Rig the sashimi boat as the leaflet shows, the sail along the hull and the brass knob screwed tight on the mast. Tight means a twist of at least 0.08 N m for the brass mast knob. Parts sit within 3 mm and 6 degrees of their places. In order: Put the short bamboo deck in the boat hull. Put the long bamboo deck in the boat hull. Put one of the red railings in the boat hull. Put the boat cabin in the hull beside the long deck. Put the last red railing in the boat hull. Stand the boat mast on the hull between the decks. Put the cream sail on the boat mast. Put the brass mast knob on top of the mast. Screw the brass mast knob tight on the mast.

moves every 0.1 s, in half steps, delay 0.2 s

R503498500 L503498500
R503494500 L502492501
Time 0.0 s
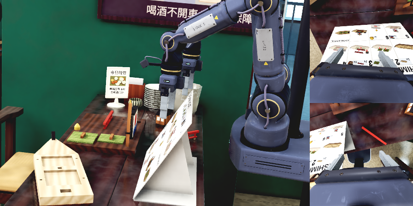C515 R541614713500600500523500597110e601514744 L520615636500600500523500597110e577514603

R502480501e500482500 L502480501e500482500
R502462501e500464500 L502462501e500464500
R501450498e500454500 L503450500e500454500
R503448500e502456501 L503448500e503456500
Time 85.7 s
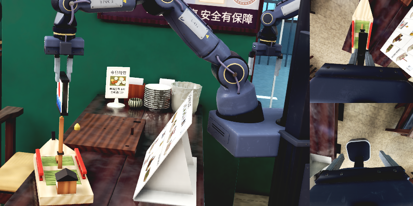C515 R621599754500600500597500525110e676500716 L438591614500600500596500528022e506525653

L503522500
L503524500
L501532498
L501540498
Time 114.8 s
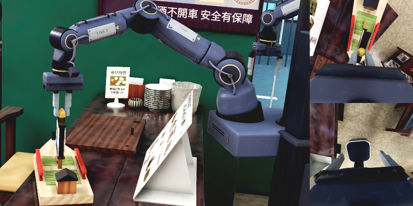C515 R621599754500600500597500525110e676500716 L438617615500600501406500467023e495541666

L503498500500608500500
L503498500502608501500
L503498497502610501500
L501498498502608501500
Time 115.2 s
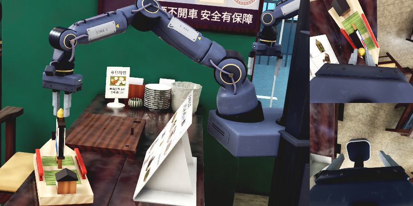C515 R621599754500600500597500525110e676500716 L438617614501600501414500551023e496538662

L501498498500608500500e508492491
L503498500499610502500
L503498500500608503500
L503498500502608501500
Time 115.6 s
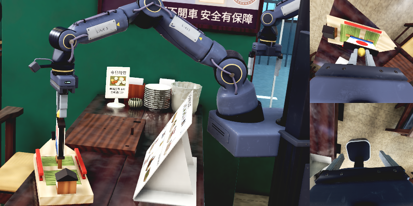C515 R621599754500600500597500525110e676500716 L438617614501600500475500597023e498536660

L501498498500610500500
L501500498500608500500
L503500500500608500500e503496490
L503500500500610500500
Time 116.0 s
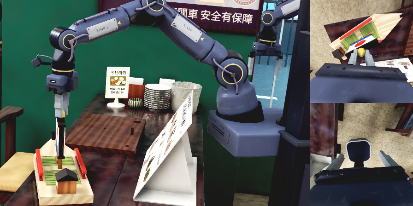C515 R621599754500600500597500525110e676500716 L438617614501600500542500591023e499534657

L503500500500610500500
L501500498502610501500
L501500498502610501500
L501500498500610500500
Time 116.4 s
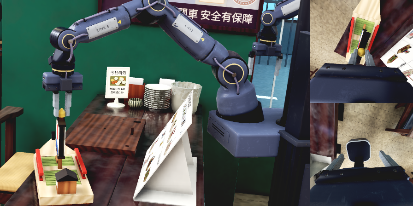C515 R621599754500600500597500525110e676500716 L438617614501600500594500535023e501532654

L503500500500602500500
L503500500500568500500
hold
hold
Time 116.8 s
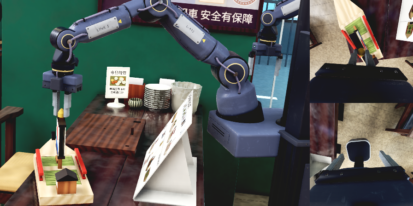C515 R621599754500600500597500525110e676500716 L438617614500600500591499459023e502530650

hold
L501498498502500501515
L501498498502500501511
hold
hold
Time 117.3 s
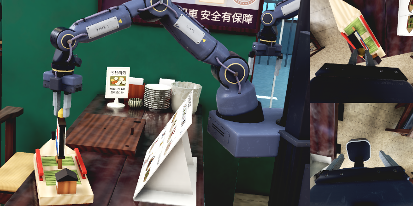C515 R621599754500600500597500525110e676500716 L438617614500600500590500457023e502530650

hold
hold
L504498498500476500500
L504498498500434500500
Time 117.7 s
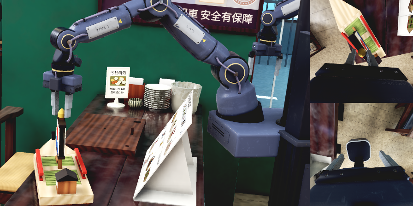C515 R621599754500600500597500525110e676500716 L438617614500600500591500457034e502530650

L503500500500404500500e490508521
L502500501500394500500
L502498501500392500500
L501496498500390500500
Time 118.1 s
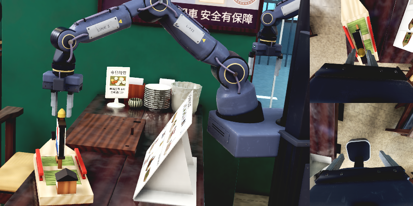C515 R621599754500600500597500525110e676500716 L438617614500600500600500505034e501531653

L501498498500390500500
L503498497500392500500
L503498500500390500500
L503498500500392500500
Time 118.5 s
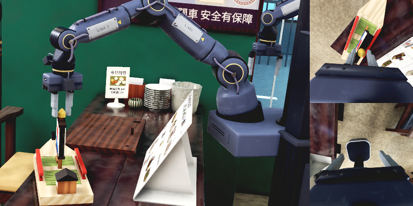C515 R621599754500600500597500525110e676500716 L438617614500600500574500567034e500533655

L503498500500390500500e490514518
L503498500500392500500
L503498500500392500500
L503498497500390500500
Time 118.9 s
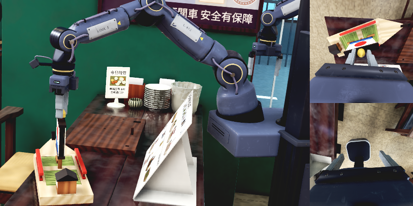C515 R621599754500600500597500525110e676500716 L438617614500600500504500600034e499534659

L501498498500392500500
L503500500502392501500
L503500500502392501500e490518515
L503498497500390500500
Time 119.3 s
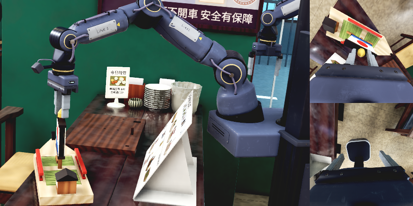C515 R621599754500600500597500525110e676500716 L438617615500600500426500567034e497537662

L500498500500390500500
L501498498500388500500
L503498500500388500500
L503498500500390500500
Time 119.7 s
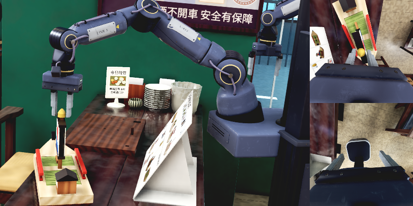C515 R621599754500600500597500525110e676500716 L438617615500600500400500495034e495541665

L504498498500390500500e491518514
L503498497500390500500
L501498498500414500500
L503498500502456501500
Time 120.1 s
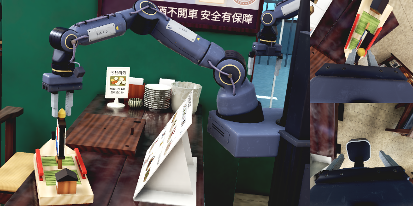C515 R621599754500600500597500525110e676500716 L438617614500600500426500432034e494543667

L504498498499488502500
hold
L501498498500500500466
L501498498
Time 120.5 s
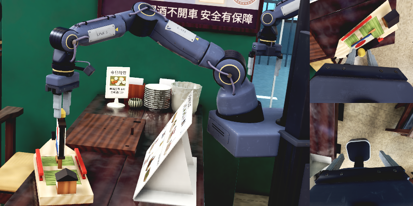C515 R621599754500600500597500525110e676500716 L438617614500600500458500409034e494544668

hold
hold
hold
hold
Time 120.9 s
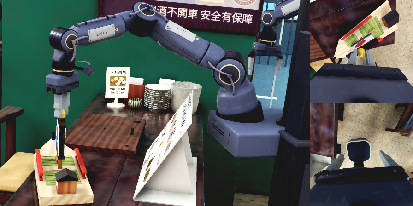C515 R621599754500600500597500525110e676500716 L438617614500600500458500409023e494544668

L503498500500524500500
L503498500500566500500
L503498497500596500500
L503498497502608501500e503492490
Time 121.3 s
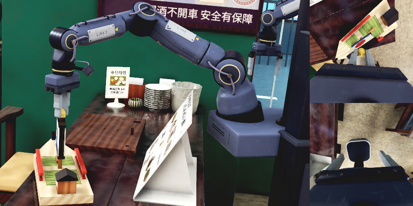C515 R621599754500600500597500525110e676500716 L438617615500600500441500419023e494543668

L501498498502606501500
L503498500500608500500
L503498500500608500500
L503498500500608500500
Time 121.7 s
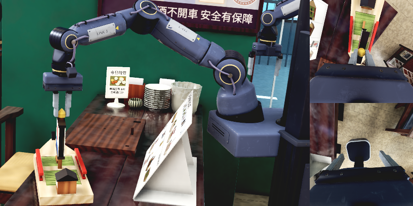C515 R621599754500600500597500525110e676500716 L438617614500600501403500474023e495542666

L501498498502608501500
L501498498502610501500
L501498498500608500500
L503498500499608502500e502492491
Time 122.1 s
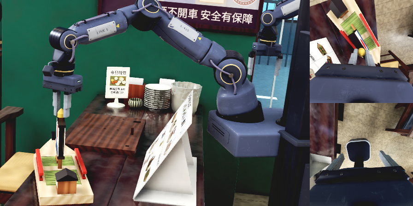C515 R621599754500600500597500525110e676500716 L438617614501600501413500549023e496538663

L503500500502608501500
L503500500502606501500
L501500498500608500500
L501500498500608500500
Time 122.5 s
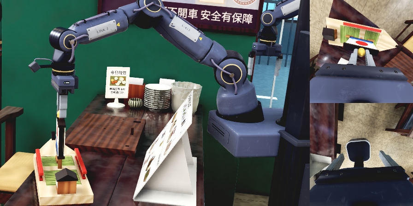C515 R621599754500600500597500525110e676500716 L438617614501600500472500596023e497536660

L501500498500606500500
L503500500502608501500
L503500500502608501500
L503500500500608500500e505494491
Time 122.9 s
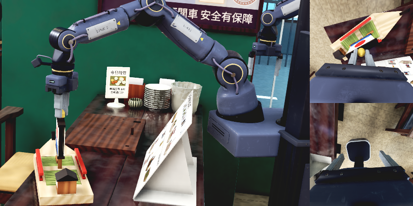C515 R621599754500600500597500525110e676500716 L438617614501600500547500588023e499534657

L501500498500610500500
L501500498500608500500
L503500497502596501500
L503500500502576501500
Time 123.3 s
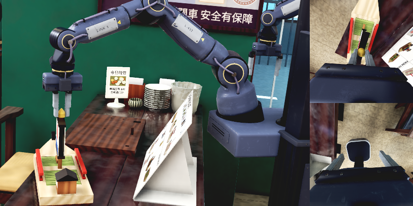C515 R621599754500600500597500525110e676500716 L438617614501600500596499529023e500532654

L503500500499564502500
L503500500499558502500
L501500498500558500500
L501500498502560501500
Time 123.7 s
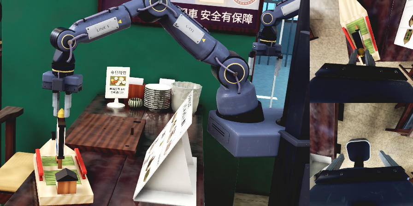C515 R621599754500600500597500525110e676500716 L438617615500600499597499476023e502531651

L501500498500548500500
L503498500500526500500
hold
hold
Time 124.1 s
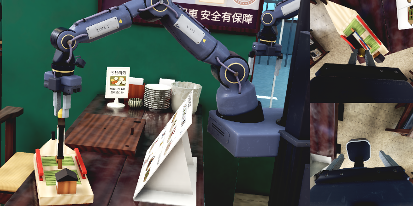C515 R621599754500600500597500525110e676500716 L438617614500600500583500444023e502530649

L503498500500488500500
L501498498500478500500
hold
L501498498502494501522
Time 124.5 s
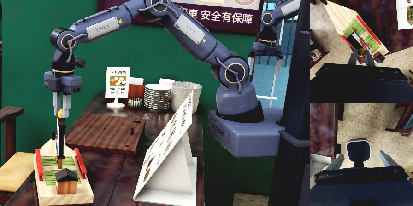C515 R621599754500600500597500525110e676500716 L438617614500600500585499447023e502530650

hold
L503498500
hold
hold
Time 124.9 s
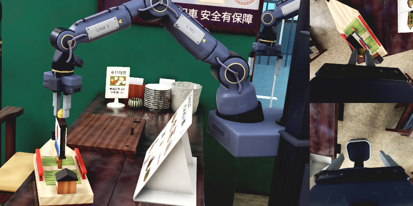C515 R621599754500600500597500525110e676500716 L438617614500600500587500451025e502530650

hold
L501494498
L503478500
L504456498
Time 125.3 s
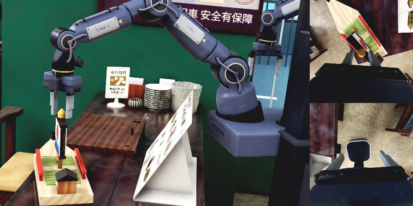C515 R621599754500600500597500525110e676500716 L438617615500600500587500451045e502530650

L506438499
L513430500
L535434511
L557442519
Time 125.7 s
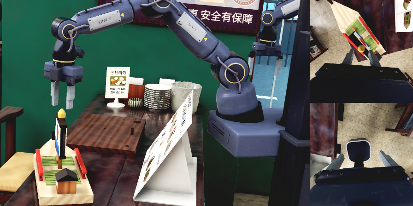C515 R621599754500600500597500525110e676500716 L439608615500600500587500451045e504527650

L567454522
L564466520
L548478514
L529486509
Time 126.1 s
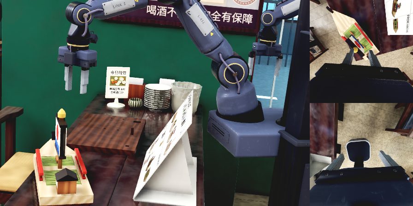C515 R621599754500600500597500525110e676500716 L451596619499600500587500451045e517513653

L515494504
hold
hold
hold
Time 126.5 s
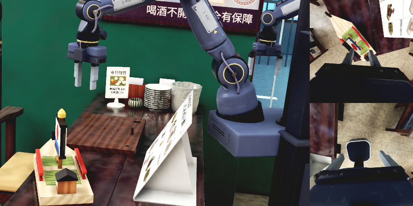C515 R621599754500600500597500525110e676500716 L455595620500600500587500451045e521511654

hold
hold
hold
hold
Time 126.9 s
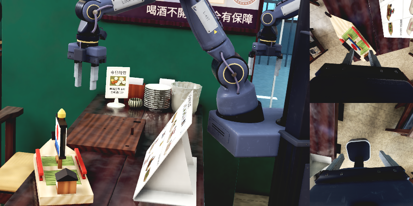C515 R621599754500600500597500525110e676500716 L455595620500600500587500451045e521511654

hold
hold
hold
hold
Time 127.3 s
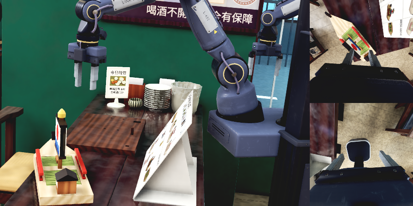C515 R621599754500600500597500525110e676500716 L455595620500600500587500451045e521511654

done
